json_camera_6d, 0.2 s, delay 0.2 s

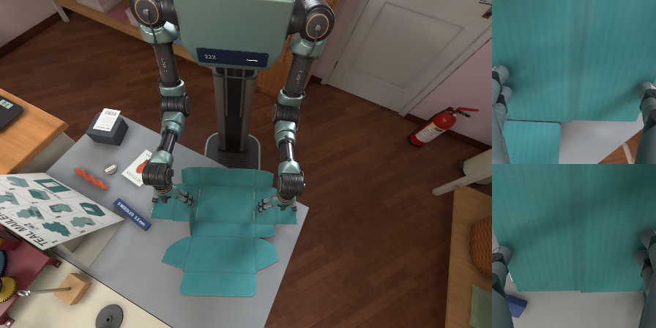R -295 152 905, -6 50 86, 100 4 5, 126, tips 0 -74 146, 12 75 146, -12 74 147. L 126 186 918, -7 50 86, 100 5 5, 126, tips 0 75 145, 12 -73 147, -12 -74 147. Base. Camera 914, 7 -44 -90
{"right": {"position": [-0.295, 0.152, 0.905], "rotation": [0.009, -0.865, 0.502, 0.998, 0.039, 0.050], "gripper": 0.126, "thumb": [0.000, -0.074, 0.146], "index": [0.012, 0.075, 0.146], "middle": [-0.012, 0.074, 0.147]}, "left": {"position": [0.126, 0.186, 0.918], "rotation": [0.015, -0.862, 0.506, 0.997, 0.050, 0.055], "gripper": 0.126, "thumb": [0.000, 0.075, 0.145], "index": [0.012, -0.073, 0.147], "middle": [-0.012, -0.074, 0.147]}, "base": [0.000, 0.000, 0.000]}

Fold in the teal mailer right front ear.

{"right": {"position": [-0.279, 0.131, 0.873], "rotation": [0.129, -0.881, 0.455, 0.992, 0.111, -0.067], "gripper": 0.084, "thumb": [0.000, -0.047, 0.151], "index": [0.012, 0.052, 0.152], "middle": [-0.012, 0.052, 0.152]}, "left": {"position": [0.119, 0.153, 0.885], "rotation": [-0.080, -0.875, 0.478, 0.986, 0.000, 0.164], "gripper": 0.080, "thumb": [0.000, 0.044, 0.151], "index": [0.012, -0.050, 0.152], "middle": [-0.012, -0.050, 0.152]}, "base": [0.000, 0.000, 0.000]}
